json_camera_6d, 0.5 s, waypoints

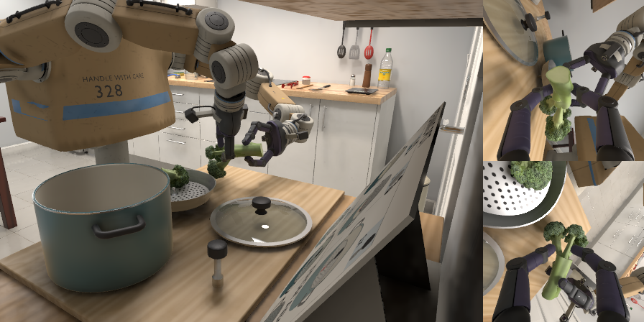R -43 -27 795, -12 60 79, -24 -79 56, 24, tips 0 -21 146, 0 19 146. L 16 -28 805, -63 28 -72, -15 -96 -24, 21, tips 0 17 145, 0 -21 146. Base. Camera 341, 2 -95 -32
{"right": {"position": [-0.043, -0.027, 0.795], "rotation": [-0.962, 0.121, -0.243, -0.241, -0.793, 0.560], "gripper": 0.024, "thumb": [0.000, -0.021, 0.146], "index": [0.000, 0.019, 0.146]}, "left": {"position": [0.016, -0.028, 0.805], "rotation": [0.760, 0.039, -0.649, -0.152, -0.960, -0.236], "gripper": 0.021, "thumb": [0.000, 0.017, 0.145], "index": [0.000, -0.021, 0.146]}, "base": [0.000, 0.000, 0.000]}

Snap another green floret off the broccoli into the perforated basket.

{"right": {"position": [-0.028, -0.025, 0.807], "rotation": [-0.978, 0.142, -0.152, -0.204, -0.806, 0.556], "gripper": 0.026, "thumb": [0.000, -0.021, 0.146], "index": [0.000, 0.021, 0.147]}, "left": {"position": [0.025, -0.025, 0.824], "rotation": [0.810, 0.026, -0.586, -0.111, -0.974, -0.196], "gripper": 0.007, "thumb": [0.000, -0.013, 0.128], "index": [0.000, 0.023, 0.119]}, "base": [0.000, 0.001, 0.001]}
